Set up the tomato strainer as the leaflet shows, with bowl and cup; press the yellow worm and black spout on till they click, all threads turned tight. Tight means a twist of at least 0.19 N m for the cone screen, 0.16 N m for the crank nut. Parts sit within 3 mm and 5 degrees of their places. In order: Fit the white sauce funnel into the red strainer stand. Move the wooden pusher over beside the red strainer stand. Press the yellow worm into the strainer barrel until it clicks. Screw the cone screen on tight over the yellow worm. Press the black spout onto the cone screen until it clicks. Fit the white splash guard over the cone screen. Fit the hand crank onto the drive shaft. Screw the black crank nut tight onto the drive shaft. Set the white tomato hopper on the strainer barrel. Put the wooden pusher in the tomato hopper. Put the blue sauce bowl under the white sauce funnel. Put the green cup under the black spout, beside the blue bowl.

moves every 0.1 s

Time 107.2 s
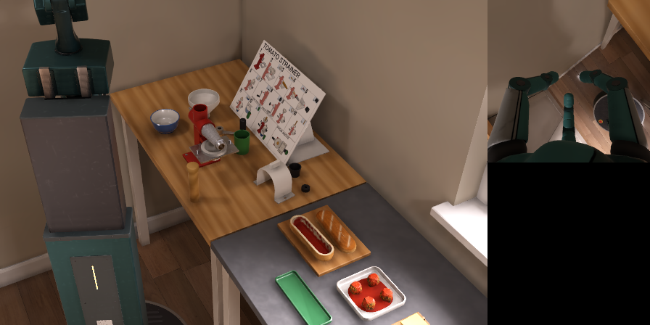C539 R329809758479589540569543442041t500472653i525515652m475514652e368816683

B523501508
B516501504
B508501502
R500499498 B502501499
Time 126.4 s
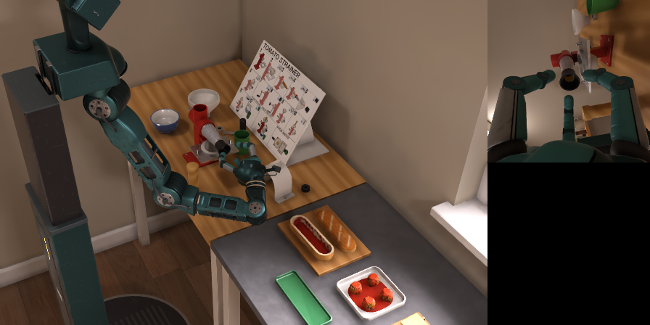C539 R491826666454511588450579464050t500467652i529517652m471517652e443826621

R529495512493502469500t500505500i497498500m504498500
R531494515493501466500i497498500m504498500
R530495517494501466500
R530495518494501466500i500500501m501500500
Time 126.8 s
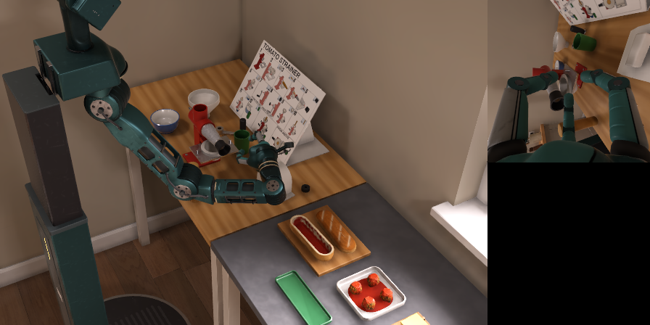C539 R505825673469539586494590457042t500471652i526515652m475514652e455819623

R529496520494500466500t500507498i493496498m507496498
R528497521494500465500t500501500i499499500m500500501
R528498521495499465500t500504499i495497499m505497499
R527498521495498465500t500497501i501501501m497502501
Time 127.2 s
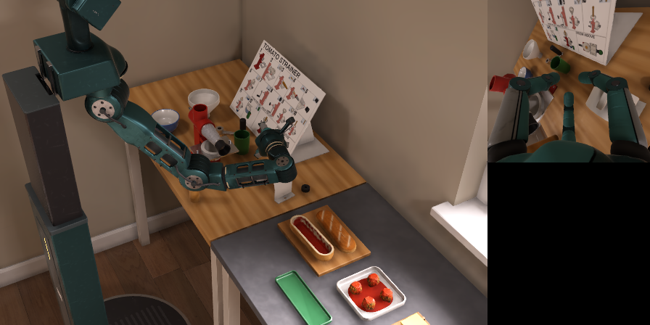C539 R518824682493556583540577451035t500475652i523513651m478513652e462813627

R526499522495498465500
R525500521495497465500
R523501519495496466500
R522502518496495466500t500499500
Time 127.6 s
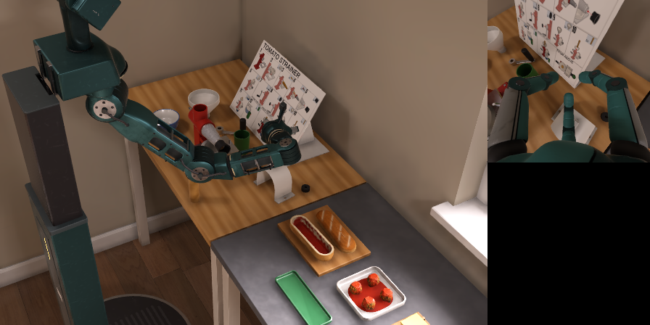C539 R529824692519557579576543451039t500472652i524514652m476514652e466810632

R520504517495493466500
R518505514494491467500
R516505512494490467500
R514506510494488468500
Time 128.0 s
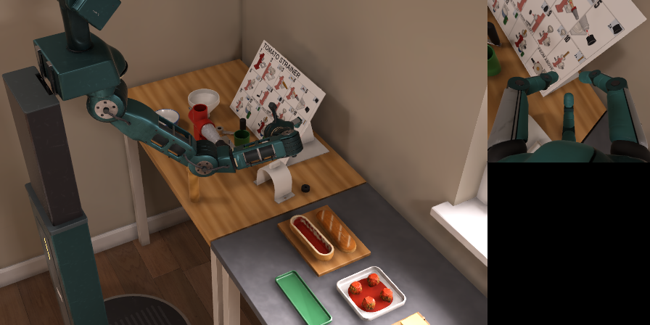C539 R537827698535549580592496461040t500472652i524514652m475514652e468807637

R512506508493486469500
R510505505492484469500
R508504503491483470500
R506503502490482472500
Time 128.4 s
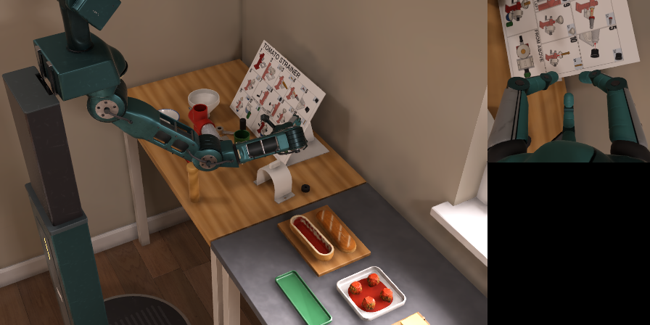C539 R541829700536541584586451487040t500472652i524514652m475514652e470804639

R505502500489480473500
R503502497488479475500
R502501496488478476500
R500500495487477477500
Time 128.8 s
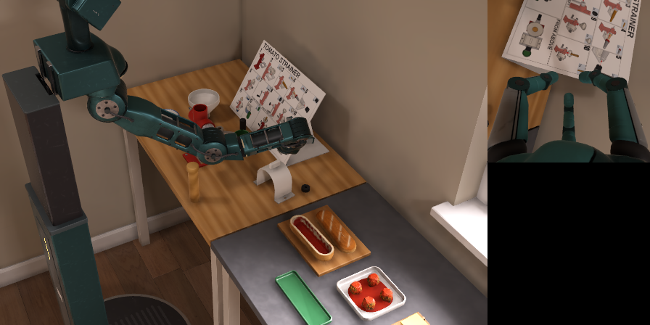C539 R542830699524544587559423523040t500472652i524514652m475514652e474799641

R499500493486477477500
R498500492486476479500
R496500491485476480500
R495499489485475481500
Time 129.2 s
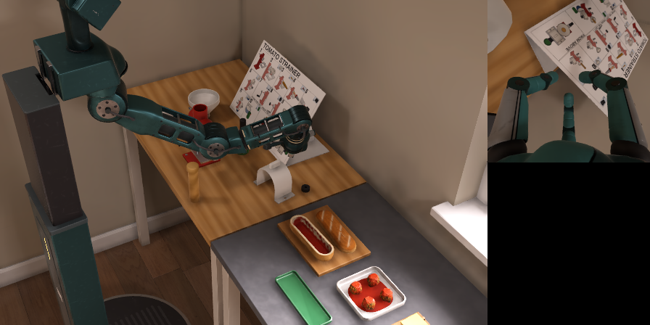C539 R540830695509556582518418554040t500472652i524514652m475514652e475796644

R493499488484474482500
R492498488483474483500
R490499488483474484500
R489499487482474485500
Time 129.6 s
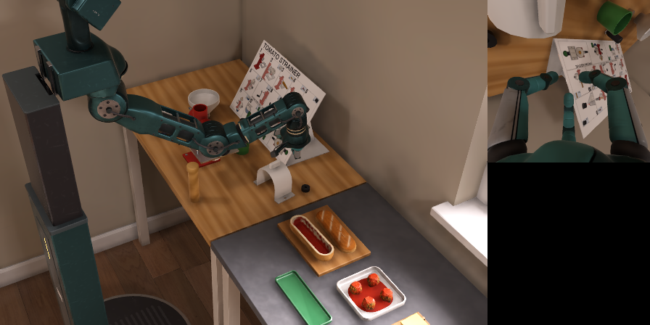C539 R537830688496575566473435571040t500472652i524514652m475514652e474797647

R488498486482474486500
R486498485481474488500
R484498485480474488500
R481498485479474489500
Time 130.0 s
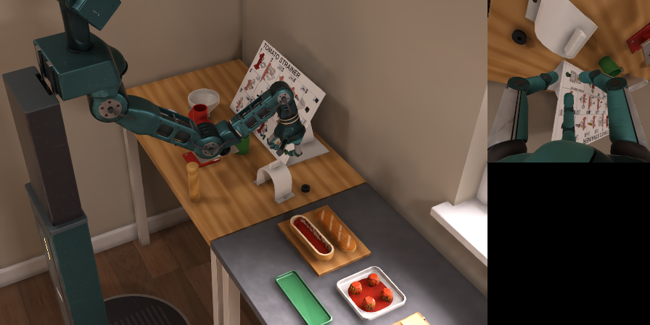C539 R530829681492592539434465567040t500472652i524514652m475514652e470801651

R480498485478475490500
R479500485479476491500
R480502486480477492500
R484502489484482494500
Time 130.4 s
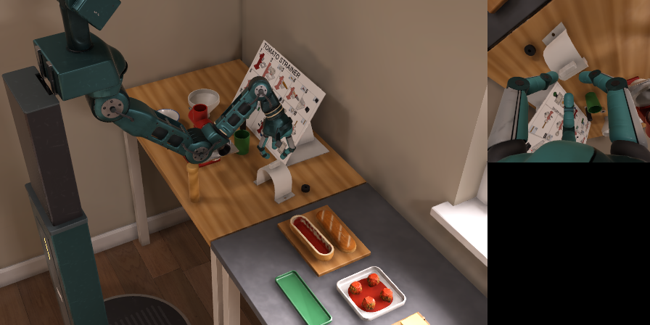C539 R522830673498600507411495546040t500472652i524514652m475514652e461809655

R490501493489488496500
R495500496
R499501499498498500500
hold
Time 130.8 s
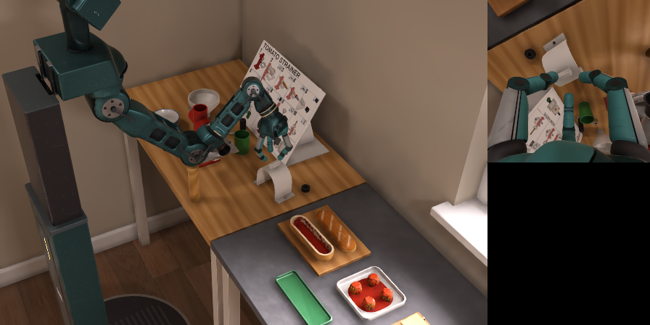C539 R520830672500600499408500539040t500472652i524514652m475514652e457812655

R500500500
hold
hold
hold
R501509500501500500500
